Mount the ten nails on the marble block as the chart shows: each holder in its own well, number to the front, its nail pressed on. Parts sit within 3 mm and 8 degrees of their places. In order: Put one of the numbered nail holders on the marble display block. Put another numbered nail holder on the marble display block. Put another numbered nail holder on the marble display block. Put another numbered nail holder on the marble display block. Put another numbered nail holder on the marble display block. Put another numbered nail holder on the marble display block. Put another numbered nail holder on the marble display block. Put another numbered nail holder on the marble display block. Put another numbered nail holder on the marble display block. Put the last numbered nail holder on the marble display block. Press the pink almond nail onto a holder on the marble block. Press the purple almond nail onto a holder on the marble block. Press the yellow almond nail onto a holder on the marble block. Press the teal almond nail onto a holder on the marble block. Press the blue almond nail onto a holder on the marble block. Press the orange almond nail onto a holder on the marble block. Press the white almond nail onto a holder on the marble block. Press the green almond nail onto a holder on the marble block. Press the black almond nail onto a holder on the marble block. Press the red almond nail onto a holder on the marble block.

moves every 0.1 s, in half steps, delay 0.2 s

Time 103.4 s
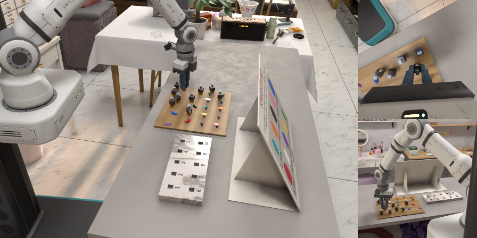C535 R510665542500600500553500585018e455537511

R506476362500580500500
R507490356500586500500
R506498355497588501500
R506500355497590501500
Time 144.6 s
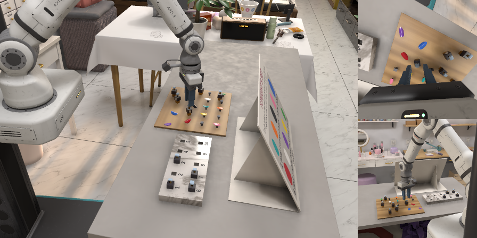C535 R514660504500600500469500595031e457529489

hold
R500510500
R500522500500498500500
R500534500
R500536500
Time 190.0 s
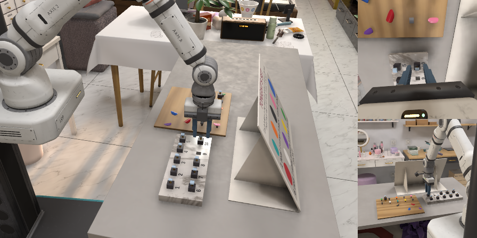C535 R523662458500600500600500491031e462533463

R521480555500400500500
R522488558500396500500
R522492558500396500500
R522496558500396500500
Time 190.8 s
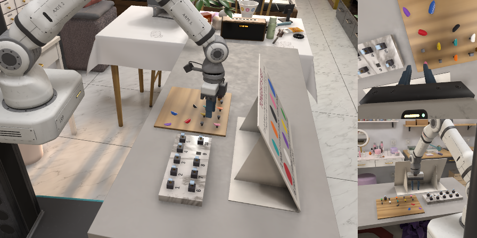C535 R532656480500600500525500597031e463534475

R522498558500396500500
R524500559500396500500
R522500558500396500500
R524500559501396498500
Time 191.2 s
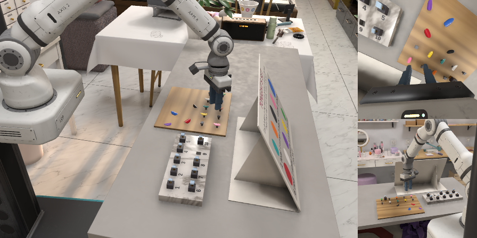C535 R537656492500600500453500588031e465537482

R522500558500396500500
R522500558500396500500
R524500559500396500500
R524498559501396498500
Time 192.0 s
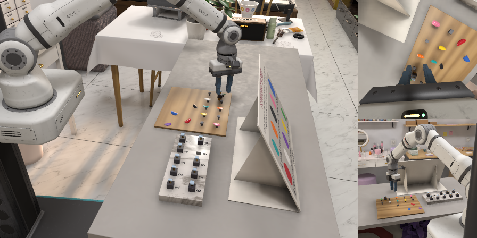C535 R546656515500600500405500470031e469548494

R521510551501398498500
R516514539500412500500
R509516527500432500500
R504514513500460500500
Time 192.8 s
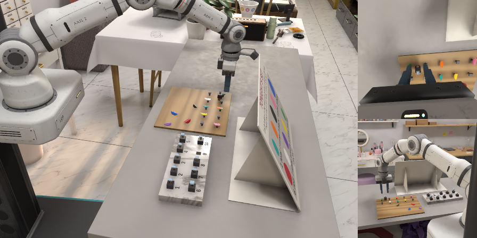C535 R552660530500600500481500402031e473561503

hold
hold
R500500500
R500500500500502500500
R500500500500508500500
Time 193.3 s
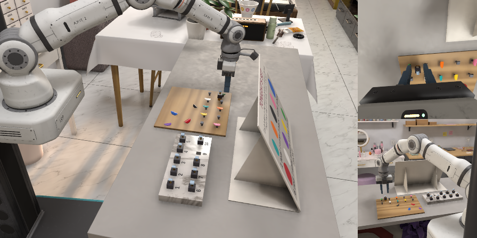C535 R552661530500600500481500402031e473560502

R498498499500520500500
R496496500500542500500
R493494501500560500500
R490496502502570501500
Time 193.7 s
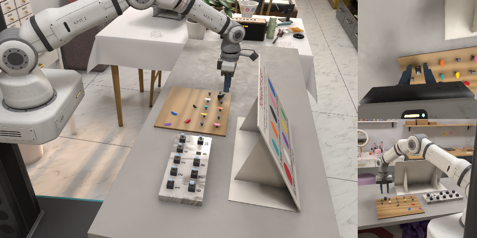C535 R552661530500600500475500403031e473560502

R489498504502574501500
R487500503499574502500
R487500503499574502500
R487500503500574500500
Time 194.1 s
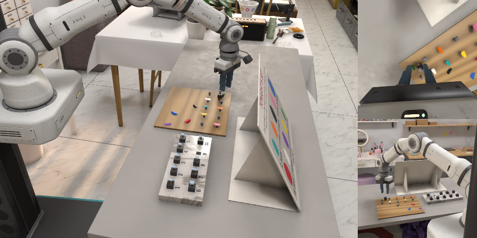C535 R550660531500600501429501430031e472558502

R489498504500574500500
R489500504500574500500
R489502504500572500500
R491502500500562500500
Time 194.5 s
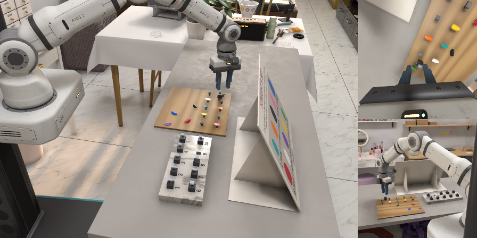C535 R548660531500600500403500475031e471556503

R493500501500550500500
R496500500500530500500
R497500501500512500500
hold
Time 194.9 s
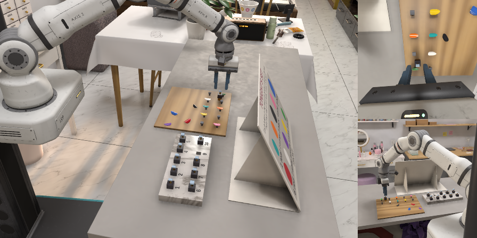C535 R546660531500600500401500516031e470555503

R500502500
hold
hold
hold
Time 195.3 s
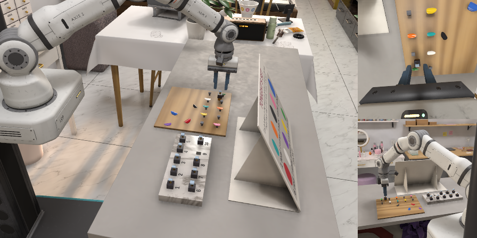C535 R546661532500600500402500518031e470555503

R500508500
R500520500500498500500
R500534500
R500538500
R500532500
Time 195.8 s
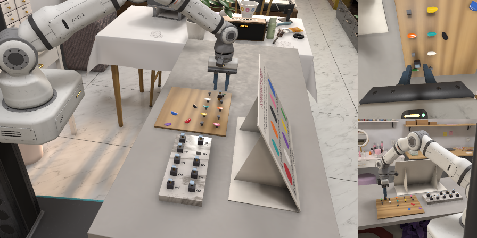C535 R546663532500600500402500518031e471556503

R500520500
hold
R500502500
R499500502500500500483
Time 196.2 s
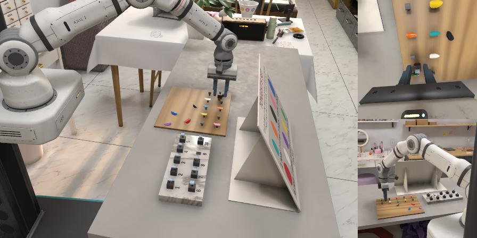C535 R546669532500600500402500517031e472560504

hold
hold
hold
hold
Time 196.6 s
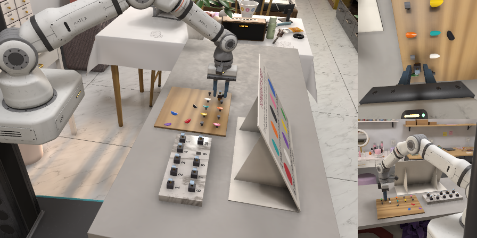C535 R546670532500600500402500517029e472560504

hold
hold
R500498500500500500495
hold
hold
R498500499
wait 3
R500490500
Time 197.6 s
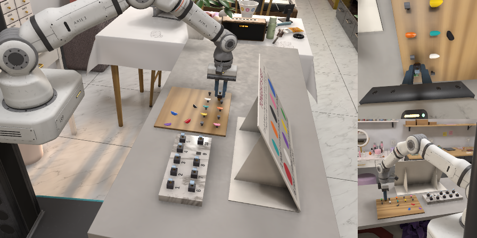C535 R546669532500600500402500517018e472560504

R499476497
R496446485
R489422463
R479426427
R468448394
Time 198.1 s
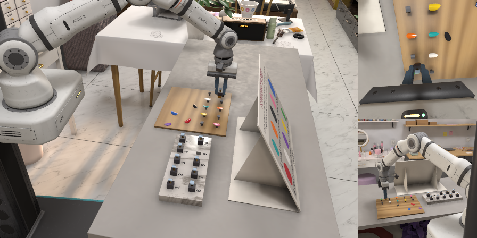C535 R546665531500600500402500517018e471557503

R464476372
R462490367
R460498366
R462498367
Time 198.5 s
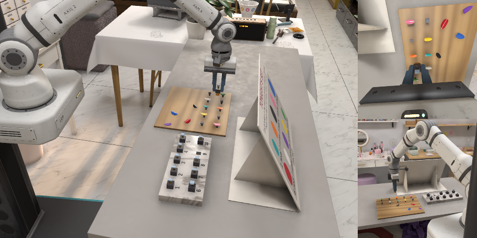C535 R540653511500600500402500517018e466541492

R460500366500498500500
R460500366
R461500368
R461502368497500501500
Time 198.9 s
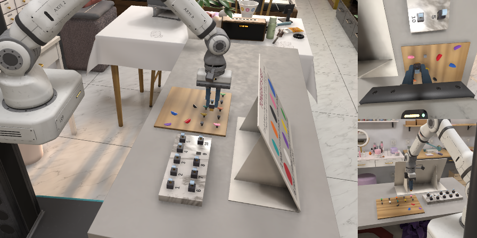C535 R532653484500600501401500517018e462533478

R463510374
R465520382
R474536413
R484544447
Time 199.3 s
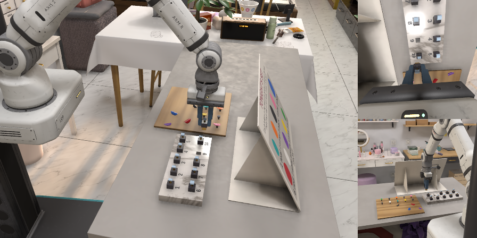C535 R524654457500600500401500517018e458529463

R494536477
R499520493
R500508500
R499504502
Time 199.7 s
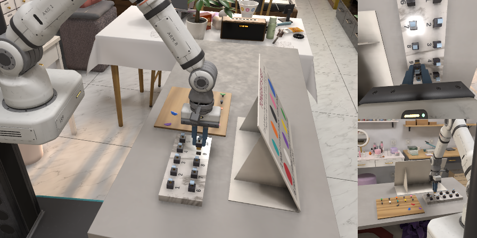C535 R520661444500600500401500517018e460532456

hold
R500500500
hold
hold
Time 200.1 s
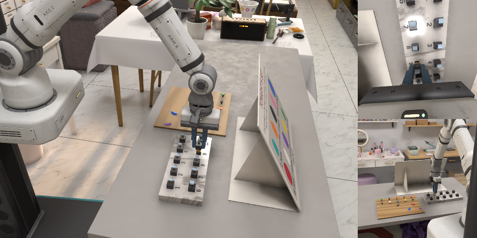C535 R520663444500600500401500517018e461533456

R500504500
R500510500500498500500
R500516500
R500520500
R500520500
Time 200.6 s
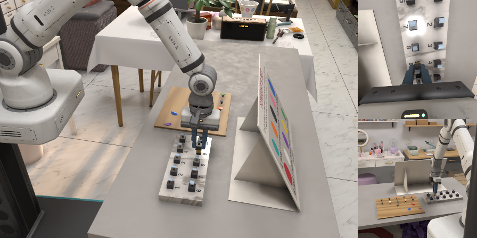C535 R520664444500600500401500516018e461534456

R500516500
R500508500
hold
hold
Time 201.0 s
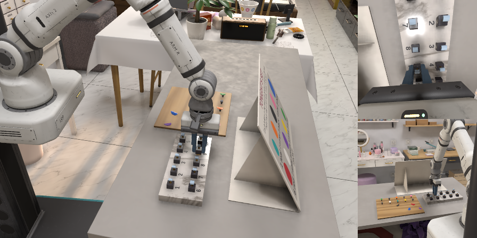C535 R520667444500600500401500516018e463536455

hold
R500500500500500500513
hold
hold
hold
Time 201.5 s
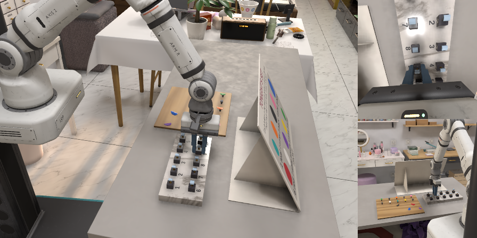C535 R520668444500600500401500516018e463536455

hold
hold
R498490499
R498474499
R500438500500498500500
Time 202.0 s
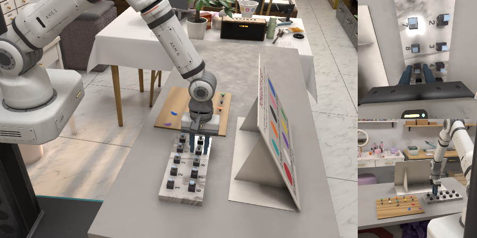C535 R520668444500600500401500516031e463536455

R500404500498494499500
R500374500495484497500
R499360497490474497500
R500354496486468497500
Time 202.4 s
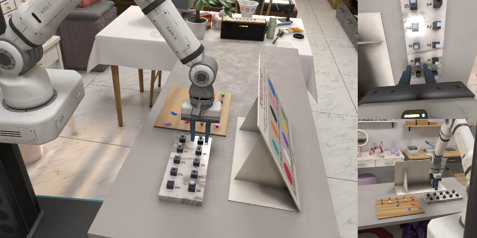C535 R520654444501600499401501513031e458530457

R500354496485464499500
R501354498485464499500
R505358498485464499500
R531370505484464501500
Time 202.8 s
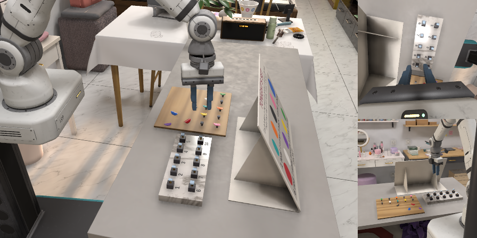C535 R520627443503600491400503493031e443516461

R566390511483464503500
R606430522483464503500
R630466527483464503500
R638490529482464504500
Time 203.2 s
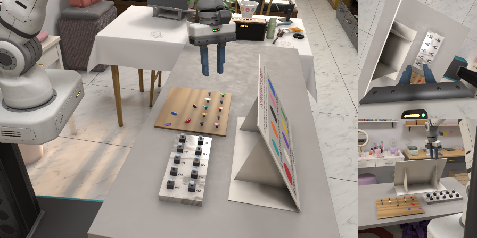C535 R529598444507598480407500464031e436511465

R631500528482466504500
R609504523485470504500
R583504517487476503500
R550504512493486501500
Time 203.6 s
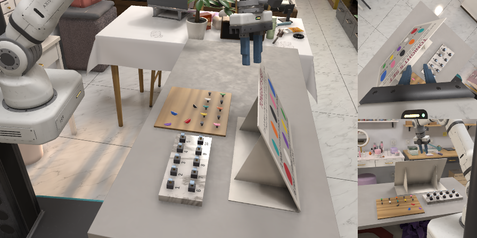C535 R556595450510595470419491443031e455525469

R526504506
R510500503
R504500500
hold
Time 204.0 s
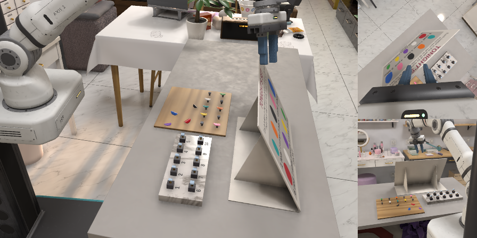C535 R565596452512594467424487436031e465536471

hold
hold
R492500507
R484500519
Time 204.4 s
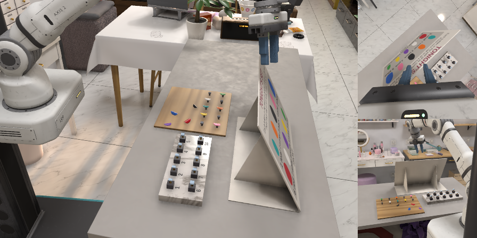C535 R566596452512594467424487436031e466537471

R461498541
R441498564500500500507
R422500584
R417506595
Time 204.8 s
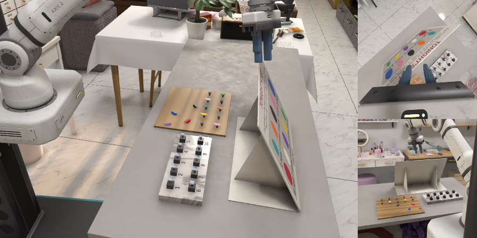C535 R561596458512594467424488436031e462533473

R418526593
R426550581
R451586554
R478614527
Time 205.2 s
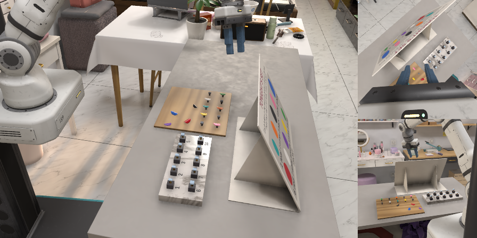C535 R544599476512594467424488436038e449520480

R494632508504506500500
R498632504508514497500
R498632504519540494500
R497632505531566491500
